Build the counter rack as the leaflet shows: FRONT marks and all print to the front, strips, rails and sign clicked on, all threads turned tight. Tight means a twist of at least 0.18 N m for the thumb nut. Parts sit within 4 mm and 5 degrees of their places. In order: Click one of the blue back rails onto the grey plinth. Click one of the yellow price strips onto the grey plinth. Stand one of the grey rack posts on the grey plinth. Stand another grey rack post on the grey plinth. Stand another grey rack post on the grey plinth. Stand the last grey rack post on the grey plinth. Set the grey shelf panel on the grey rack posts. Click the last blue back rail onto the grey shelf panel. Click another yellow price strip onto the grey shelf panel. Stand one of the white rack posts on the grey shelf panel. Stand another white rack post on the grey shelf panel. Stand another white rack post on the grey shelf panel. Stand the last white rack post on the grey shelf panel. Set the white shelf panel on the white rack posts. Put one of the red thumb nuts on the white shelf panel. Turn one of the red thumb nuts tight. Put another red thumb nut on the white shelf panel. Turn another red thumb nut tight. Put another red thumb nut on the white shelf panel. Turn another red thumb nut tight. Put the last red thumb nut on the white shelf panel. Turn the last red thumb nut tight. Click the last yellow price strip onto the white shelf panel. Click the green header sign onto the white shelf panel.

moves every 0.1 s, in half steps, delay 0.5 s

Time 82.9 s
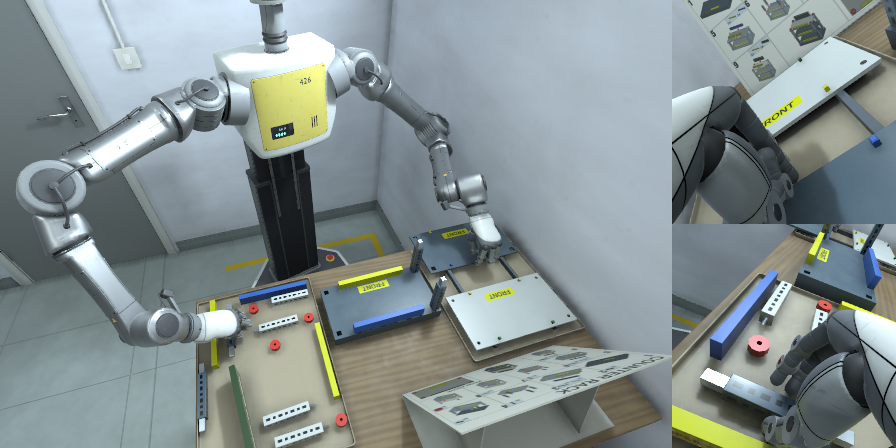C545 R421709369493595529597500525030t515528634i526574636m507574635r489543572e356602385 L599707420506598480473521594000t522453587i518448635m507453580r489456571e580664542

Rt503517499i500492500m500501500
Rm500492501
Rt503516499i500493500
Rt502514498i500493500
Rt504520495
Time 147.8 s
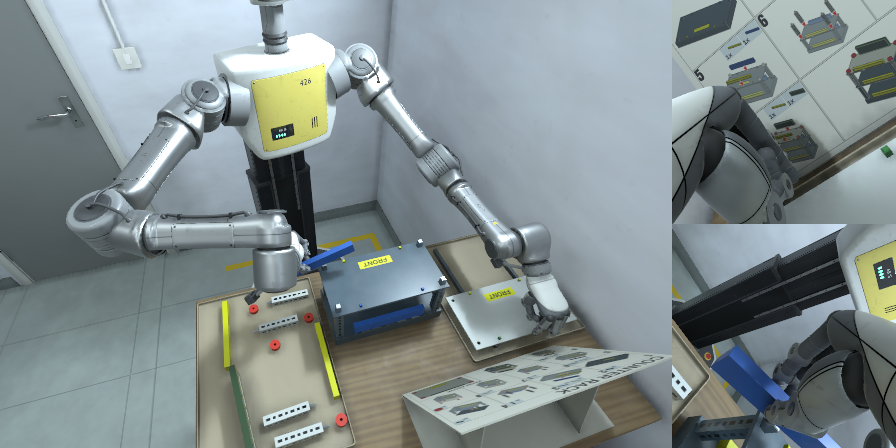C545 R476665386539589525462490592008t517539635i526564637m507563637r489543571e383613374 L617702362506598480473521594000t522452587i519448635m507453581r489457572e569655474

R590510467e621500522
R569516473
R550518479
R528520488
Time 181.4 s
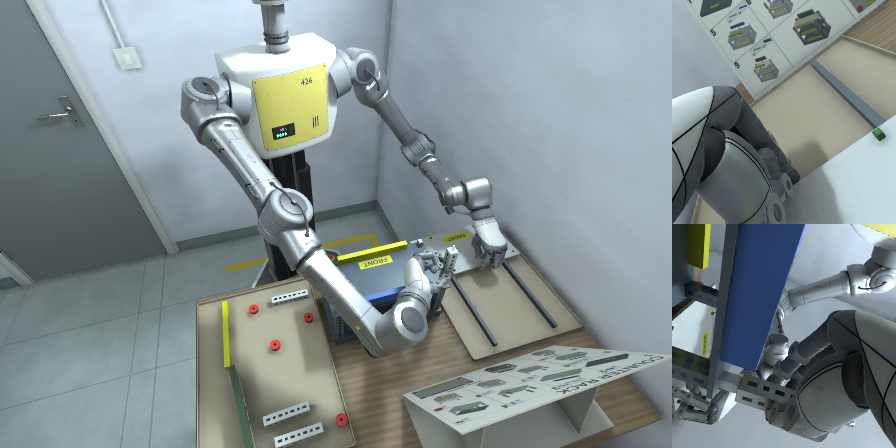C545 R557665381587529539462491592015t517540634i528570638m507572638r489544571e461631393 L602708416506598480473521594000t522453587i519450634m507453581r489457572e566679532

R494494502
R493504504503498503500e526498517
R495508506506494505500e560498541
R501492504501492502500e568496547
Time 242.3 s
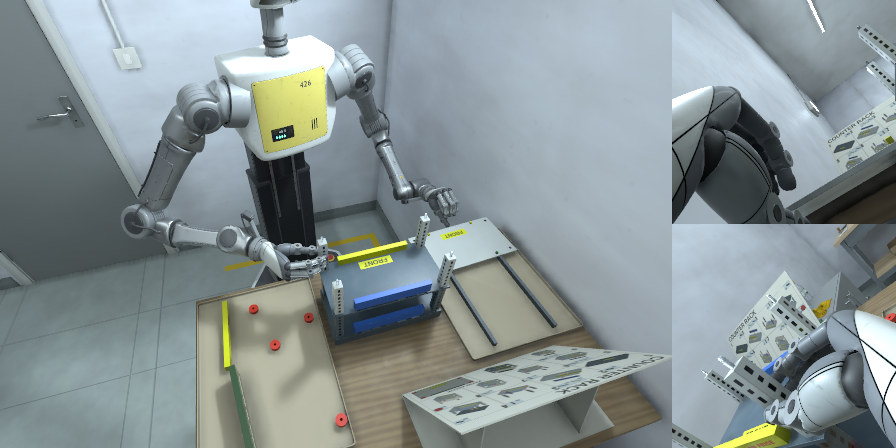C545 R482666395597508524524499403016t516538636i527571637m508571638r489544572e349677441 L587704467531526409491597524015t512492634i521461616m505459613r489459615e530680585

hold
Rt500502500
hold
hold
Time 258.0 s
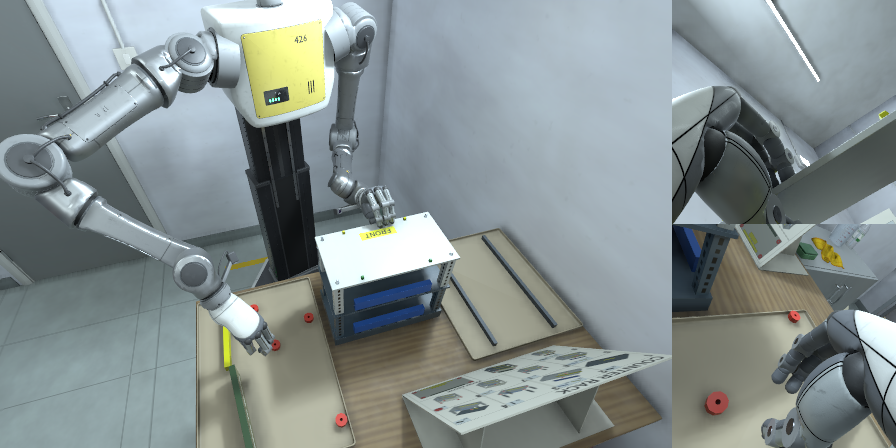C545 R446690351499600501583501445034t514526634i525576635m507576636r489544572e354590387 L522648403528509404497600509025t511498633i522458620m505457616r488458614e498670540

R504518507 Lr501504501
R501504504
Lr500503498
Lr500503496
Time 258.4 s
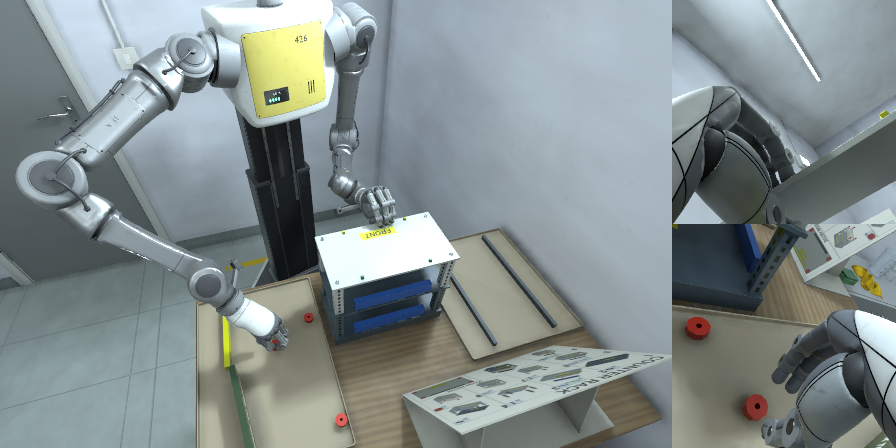C545 R451701357500600500593500463034t514526634i525576635m507576636r489544572e359598386 L522648403528509404497600509025t511498633i522458620m505457616r489458613e498670540

R502500501 Lr499501496
R502506501 Lr499500496
R504514501
R502518501 Lr500501497
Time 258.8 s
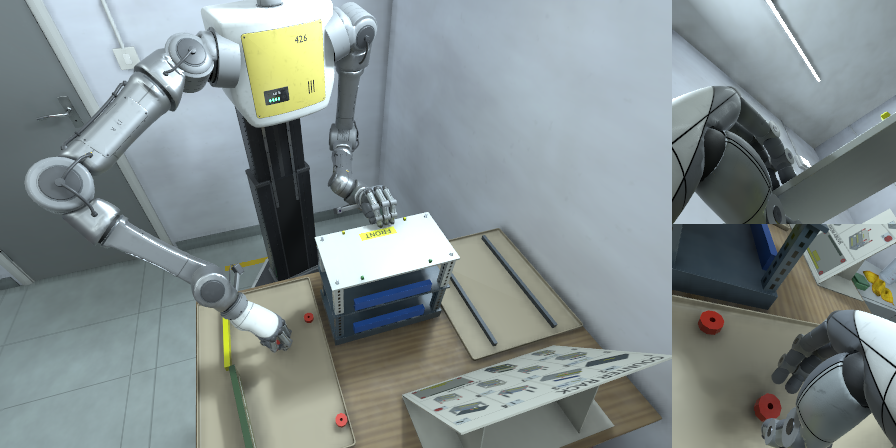C545 R451704358500600500594500466034t514526634i525576635m507576636r489544572e361601386 L522648403528509404497600509025t511498633i522458620m505457616r489459617e498670540

R501520502
R501516502 Lr500502499
R501512502 Lr501503502
R501506504 Lr501504502
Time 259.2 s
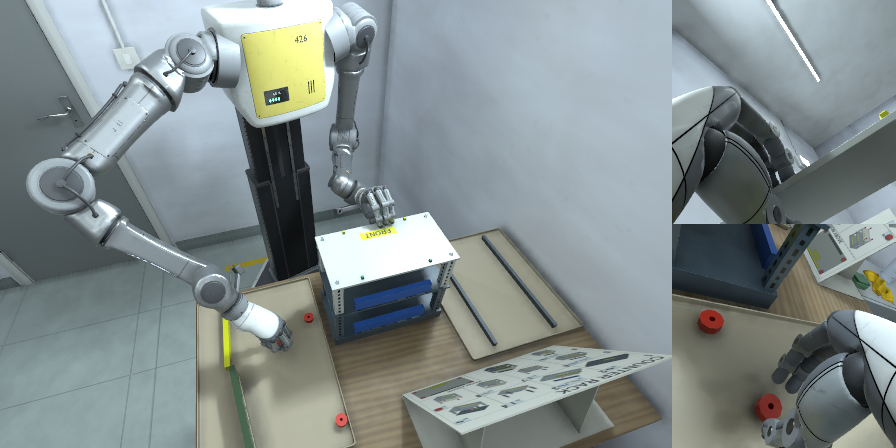C545 R452705358500600500594500466034t514526634i525576635m507576636r489544572e362601386 L522648403528509404497600509025t511498633i522458620m505457616r488458614e498670540

Lr501504501
Lr501503500
Lr500503497
Rt500501500i501499500m500497499 Lr500502495
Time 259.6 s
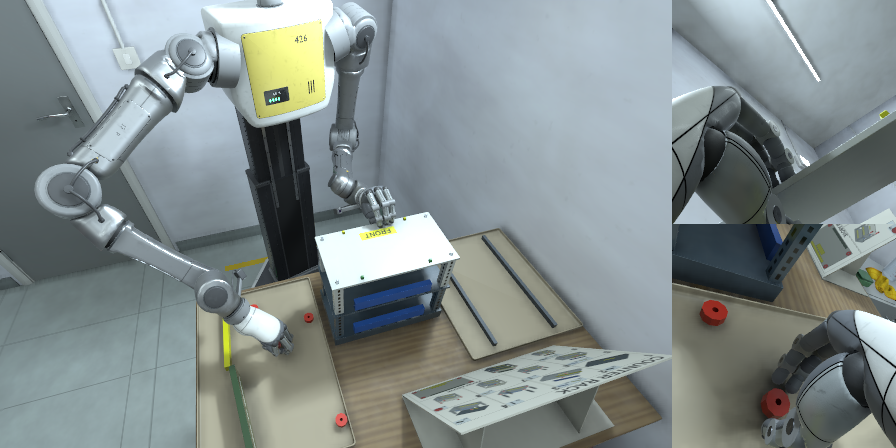C545 R452710358500600500594500466034t514526634i525576635m507576636r489544572e363605387 L522648403528509404497600509025t511498633i522458620m505457616r489458613e498670540

Rt501504500i501495500m500494499 Lr500500496
R501498502i500495500 Lr500500497
Rt501504500i500495500m500495500 Lr499501496
Rt501504500i500495500m500496500
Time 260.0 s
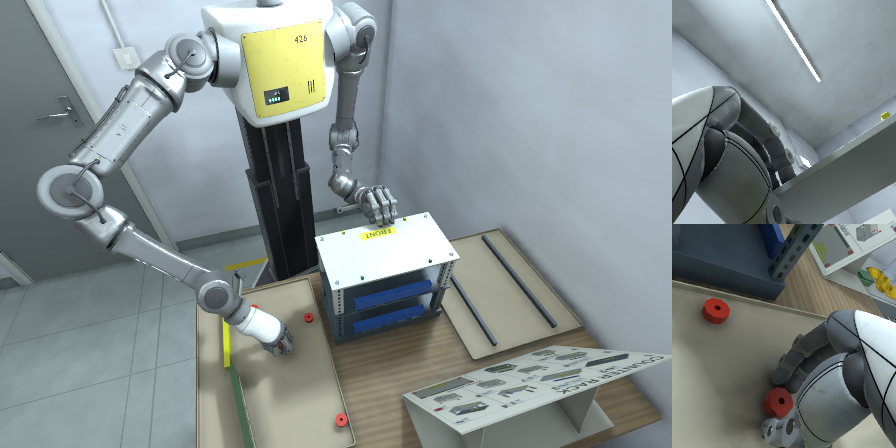C545 R452710358500600500594500466034t514526634i525576635m507576636r489544572e363606387 L522648403528509404497600509025t511498633i522458620m505457616r489459617e498670540

Ri500495500m500496500 Lr499503498
Rt500499500i500495500m501500500 Lr500503501
Rt500502499i500499499m500499499 Lr501504501
Rt501510498i499497499m500496499r500500498 Lr501505501
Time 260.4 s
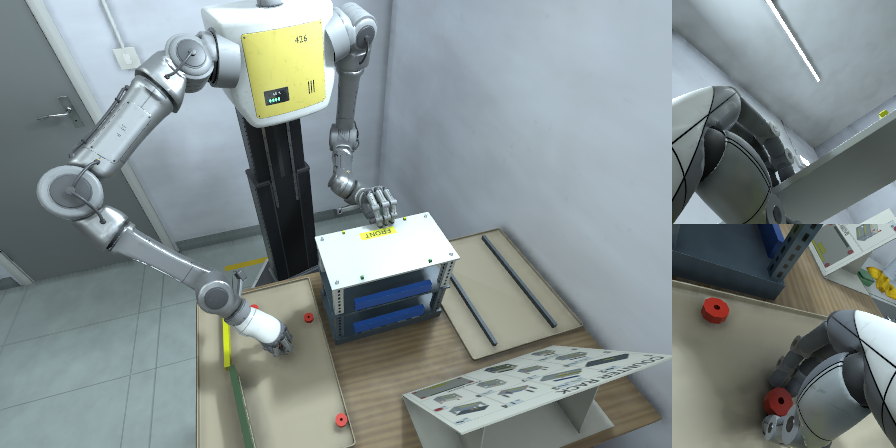C545 R452710358500600500594500466026t515529634i526571635m507570635r489544572e363606387 L522648403528509404497600509025t511498633i522458620m505457616r489458614e498670540

Rt501515496i499496498m499494498r500500497 Lr501504501
Rt501512497r500500497 Lr501503500
Rt501511497i499493498r500500497 Lr501502497
Rt501511497m500494497r500500497 Lr500501496
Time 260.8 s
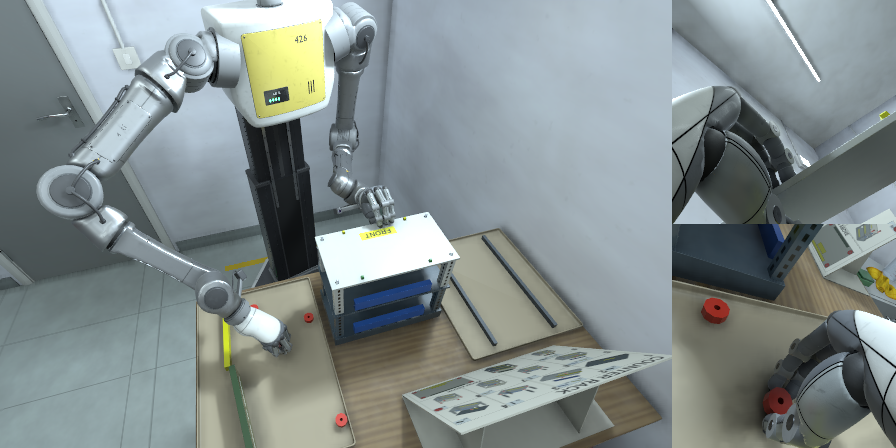C545 R452710358500600500594500466022t515529634i526567636m507568635r489544572e363606387 L522648403528509404497600509025t511498633i522458620m505457616r488459614e498670540

Rt501512497r500500497 Lr500499497
Rt501512497m500494498r500500497 Lr500499497
Rt501513497r500501497 Lr500500496
Rt501513497r500501497 Lr500502496
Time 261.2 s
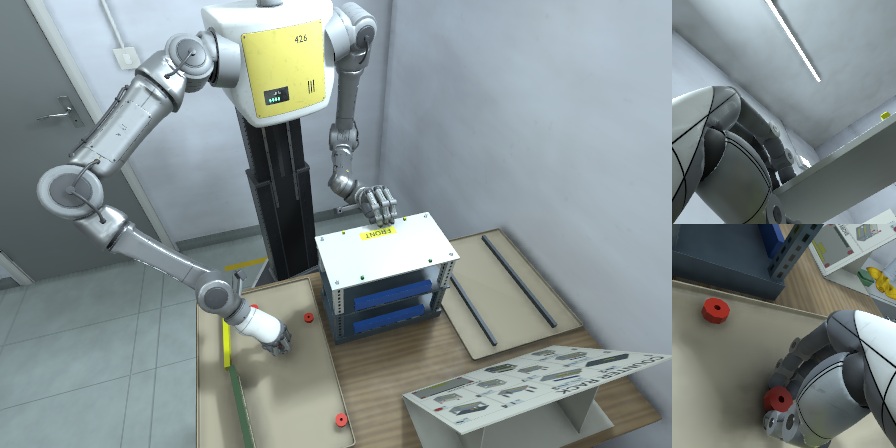C545 R452710358500600500594500466019t516532634i526568635m506567635r489544568e363606387 L522648403528509404497600509025t511498633i522458620m505457616r489459617e498670541

Rt501513496i499493498m500493497r500501497 Lr500503498
Rt500514496 Lr500504501
R501492502t500514496i498492498r500501498 Lr500506500
R501478502t500514496r500502499 Lr499507500
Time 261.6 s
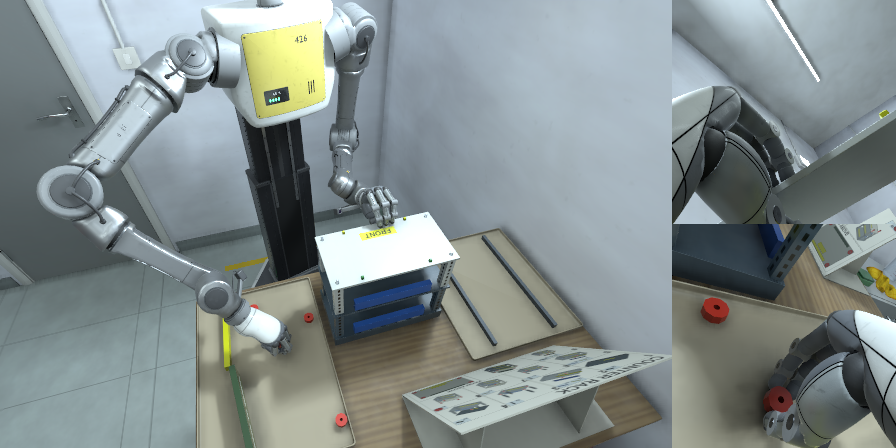C545 R452710358500600500594500466019t516532634i526567635m507567635r489544565e363606387 L522648403528509404497600509025t511498633i522458620m505457616r489457614e498670540

R503464503497496497500t500515496 Lr500506500
R506454505495488491500t500515495 Lr500504499
R510442505494482485500t500515495m500492497 Lr500502497
R514430504490476482500t500516495i499491497 Lr500500497
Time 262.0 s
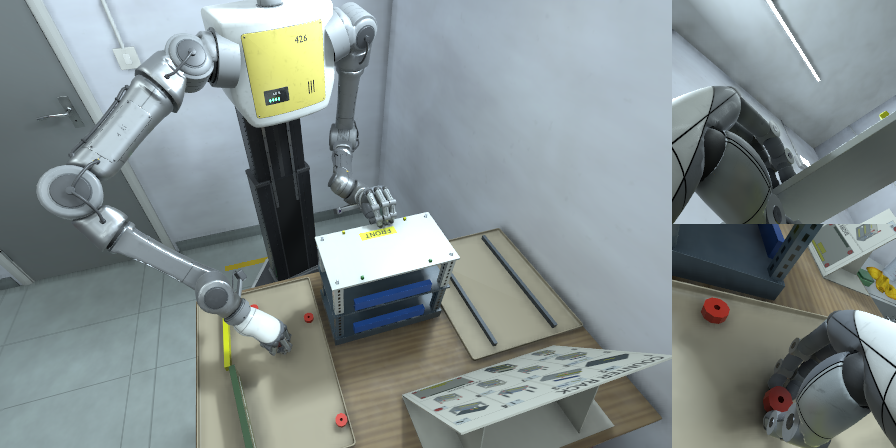C545 R452710358500600500594500466019t516532634i526567635m507567635r489545561e363606387 L522648403528509404497600509025t511498633i522458620m505457616r489458614e498670540

R516428506490470482500t500516496 Lr500497498
R518428505490468482500t500516496m499492497 Lr500497498
R519432507494466485500t500516495 Lr500498497
R519436507494466487500t500516495 Lr500500499
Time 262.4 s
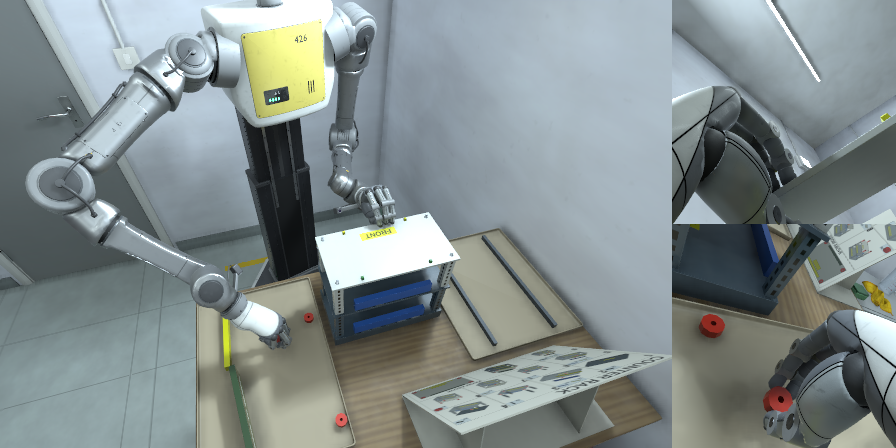C545 R453702358504600498596495471019t516532634i525567636m507567635r489547560e360602387 L521647403528509404497600509024t511498633i522458620m505457616r489460617e498670541

R520438504495464489500t500516495e519452480 Lr500502501
R520440504495464491500t500516495m500493497
R520442504494462493500t500516495 Lr500502501
R522444504494462495500t500516495 Lr500503500
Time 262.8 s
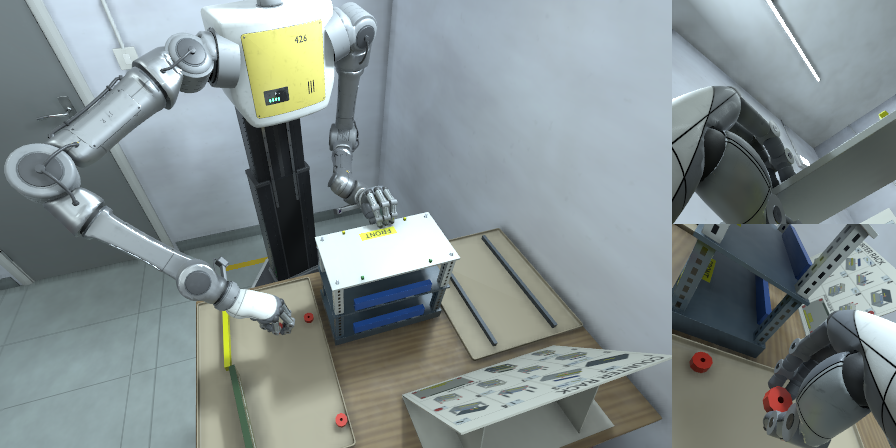C545 R457688359518598493598481493019t516532634i526567635m507567635r489547560e356595387 L522648403528509404497600509025t511498633i522458620m505456616r489457614e498670540

R522446504495462497500t500516495 Lr500504500
R524448503496464499500t500516495 Lr500504499
R526448505496462501500t500516495 Lr500504498
R526448505497462505500t500516495 Lr500504496
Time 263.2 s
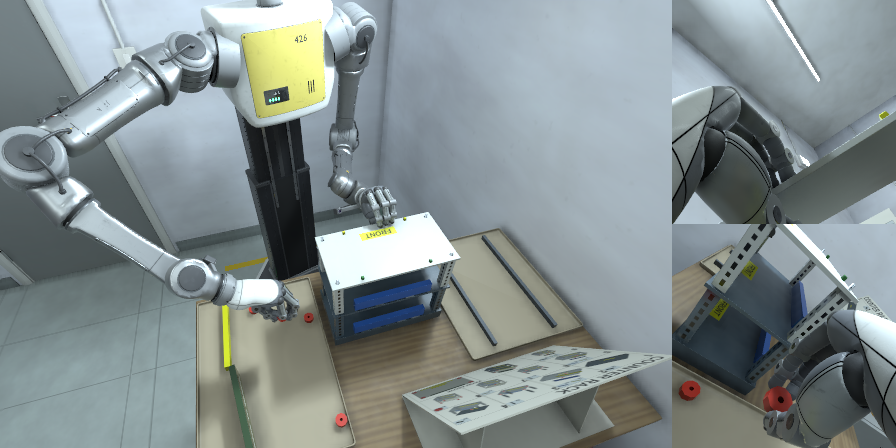C545 R461675360527596494595475519019t516532634i526567635m507567635r489547560e359584384 L522648403528509404497600509025t511498633i522458620m505456616r489457615e498670540

R528450504495462506500t500516495 Lr500503494
R531450505496464507500t500516495 Lr501502495
R533452507497464509500t500516495 Lr501502495
R535452506495464510500t500516495
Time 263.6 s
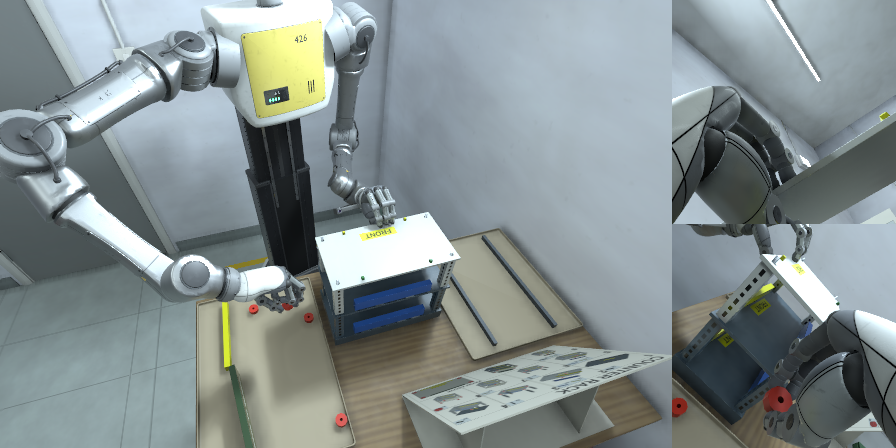C545 R466664360530595498585474545019t516532634i526567635m507567635r489547560e366575379 L521648403528509404497600509025t511498633i522458620m505457616r489459616e498670541

R540454507495464510500t499516495 Lr500504497
R542456508495464512500t499516495 Lr500505498
R547460509494464514500t499516495 Lr500505499
R551464510492466517500t499516495 Lr500505500
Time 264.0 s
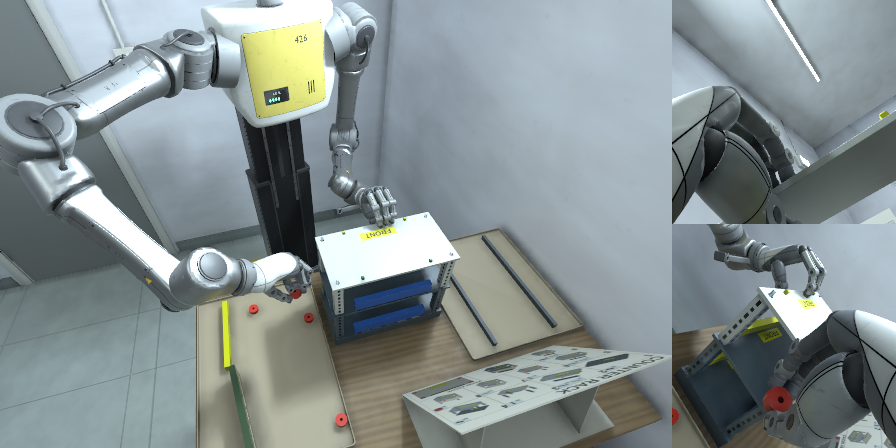C545 R471654361526596503571479567018t516532634i526567635m507567635r489547560e376567375 L522648403528509404497600509025t511498633i522458620m505457616r489458614e498670540

R555472511492468517500t499516495 Lr499505500
R557480510494470514500t499516495
R551492510494474514500t499516495 Lr500503498
R538504508493482512500t499516495 Lr500502495
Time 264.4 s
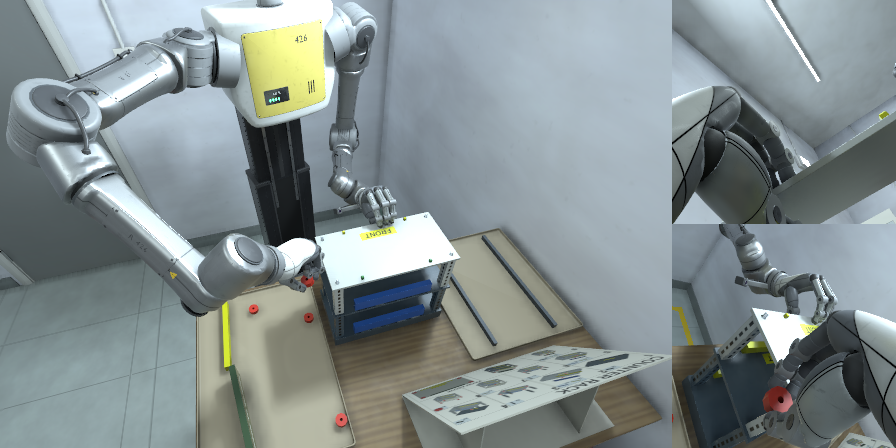C545 R479645362518598505552486584019t516532634i526567635m507567635r489547560e391560372 L522648403528509404497600509025t511498633i522458620m505457616r489459614e498670541

R525510505496488507500t499516495 Lr500500496
R512514505497492505500t499516495 Lr500499497
R503512503t499516495 Lr500500496
R499506504498498501500t499516495 Lr501502497
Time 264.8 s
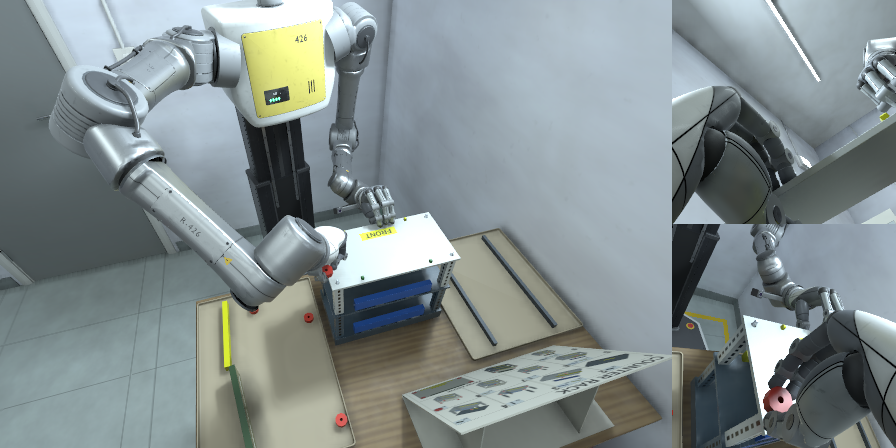C545 R489640363506600503532495595019t516532634i526567635m507567635r489547560e410556371 L522648403528509404497600509025t511498633i522458620m505457616r489459617e498670541

Rt499516495 Lr501503499
Rt499516495 Lr501504501
Rt499516495 Lr500506500
R502500499t499516495 Lr500506500
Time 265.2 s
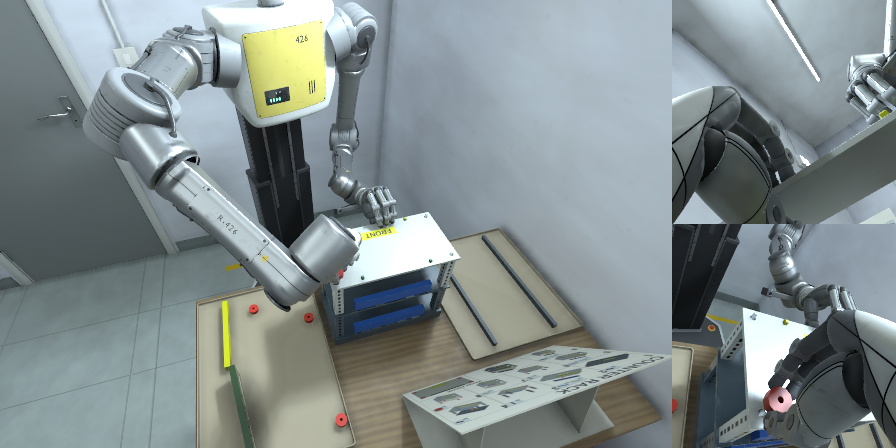C545 R494643364500600501524499597019t516532634i526567635m507567635r489547560e421557371 L522648403528509404497600509025t511498633i522458620m505456616r489457614e498670541

R501504498t499516495
R501506498t499516495 Lr499504498
R501506498t499516495 Lr499503496
R500506500t498516495 Lr500501496
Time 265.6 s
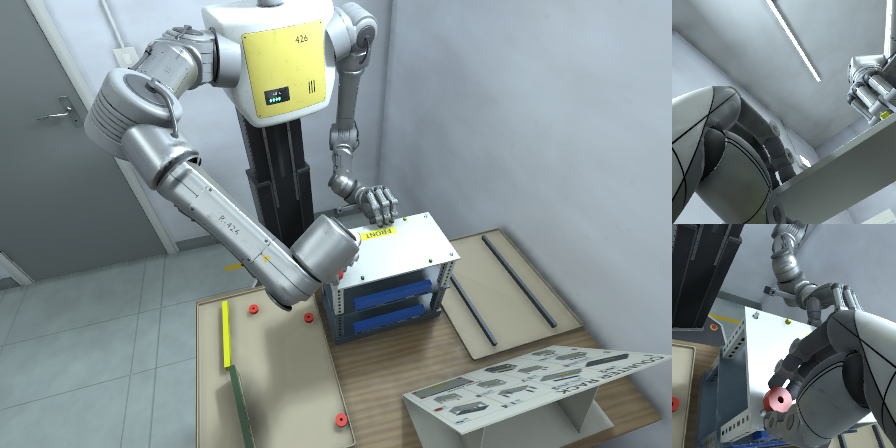C545 R493643364500600500524500597019t516532634i526567635m507567635r489547560e422557371 L522648403528509404497600509025t511498633i522458620m505457616r489458615e498670541

R501508502t498516495 Lr500500497
R499510504t498516495 Lr500499497
R499510504t498516495 Lr500500496
R499506504t498516495 Lr500501497
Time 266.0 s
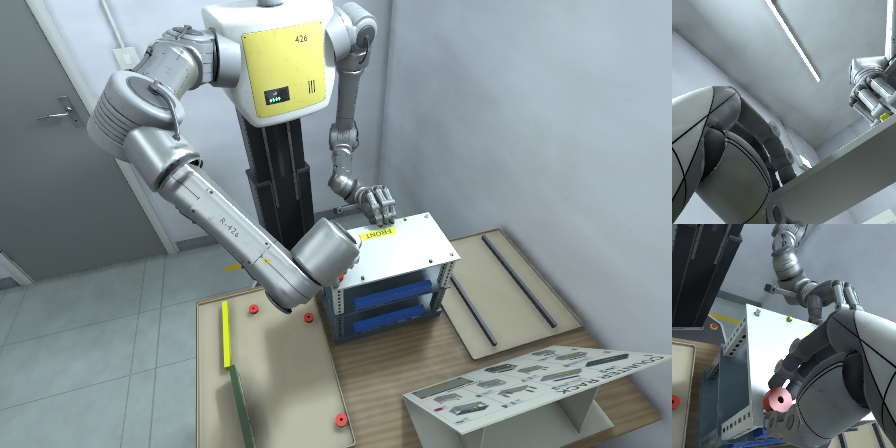C545 R494644363500600500524500597019t516532634i526567635m507567635r489547560e422558371 L522648403528509404497600509025t511498633i522458620m505457616r489460616e498670541

Rt498516495 Lr501503499
R501502502t498516495 Lr501504502
Rt498516495 Lr501506500
Rt498516495 Lr501506500
